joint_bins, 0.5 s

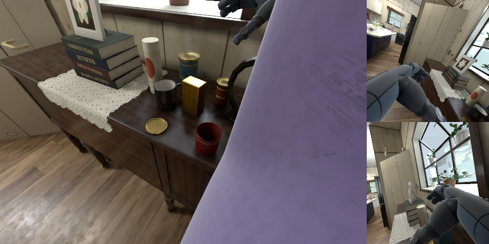R joints 12 116 -86 137 107 69 29, 274 -459 303, 77 41 -49, 61 -70 37, 83, tips 17 -11 104, 26 92 107, 7 92 107. L joints 5 27 -16 131 44 -54 64, 403 99 292, 9 -90 -44, -100 -10 0, 83, tips 17 11 104, 26 -92 107, 7 -92 107. Torso joints 625. Camera 173 -72 382, 35 -61 -71, -87 -50 0

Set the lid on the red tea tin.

95 67 192 129 162 124 63 255 128 128 128 128 128 128 128 128 128 128 128 128 128 128 128 128 255 128 128 128 128 128 128 128 128 128 128
